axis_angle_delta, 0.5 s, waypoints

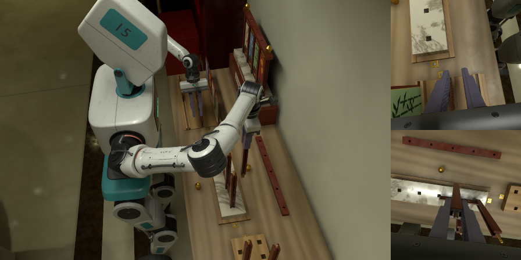R 462 -113 1062, -1 0 -100, 6 -100 0, 20. L 302 247 867, 3 -44 -90, -100 -7 0, 25. Base. Camera 261 -856 2029, 1 65 -76, 99 -9 -6

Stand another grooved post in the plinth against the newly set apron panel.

right position: -4.6 7.1 -0.4; rotation: 0.81 -0.58 0.10 0.4; gripper: 0.0
left position: -3.4 11.9 -0.8; rotation: 0.83 0.38 -0.41 0.4
base: 0.0 0.0 0.0
